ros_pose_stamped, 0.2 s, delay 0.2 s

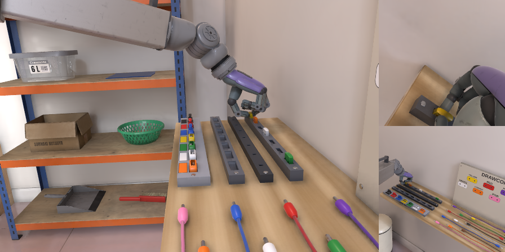R 725 502 14, 2 0 -100, 99 16 2, 0, tips 18 38 104, 19 57 103, 7 34 81, -8 30 73, -17 31 64. Base. Camera 740 -242 212, -22 94 -28, 98 21 -5
pose: {position: {x: 0.7253, y: 0.5023, z: 0.0136}, orientation: {x: 0.649, y: 0.761, z: 0.009, w: 0.008}}
gripper: {position: 0.0000}
thumb: {thumb_x: 0.0177, thumb_y: 0.0375, thumb_z: 0.1037}
index: {index_x: 0.0194, index_y: 0.0569, index_z: 0.1032}
middle: {middle_x: 0.0065, middle_y: 0.0337, middle_z: 0.0807}
ring: {ring_x: -0.0083, ring_y: 0.0297, ring_z: 0.0728}
little: {little_x: -0.0173, little_y: 0.0310, little_z: 0.0643}
base: {forward: 0.0000, left: 0.0000, turn_left: 0.000}

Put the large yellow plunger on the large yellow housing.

pose: {position: {x: 0.7252, y: 0.5018, z: 0.0235}, orientation: {x: 0.649, y: 0.761, z: 0.010, w: 0.008}}
thumb: {thumb_x: 0.0177, thumb_y: 0.0405, thumb_z: 0.1027}
index: {index_x: 0.0194, index_y: 0.0545, index_z: 0.1026}
middle: {middle_x: 0.0065, middle_y: 0.0332, middle_z: 0.0778}
ring: {ring_x: -0.0082, ring_y: 0.0291, ring_z: 0.0690}
little: {little_x: -0.0164, little_y: 0.0309, little_z: 0.0628}
base: {forward: 0.0001, left: 0.0000, turn_left: 0.000}
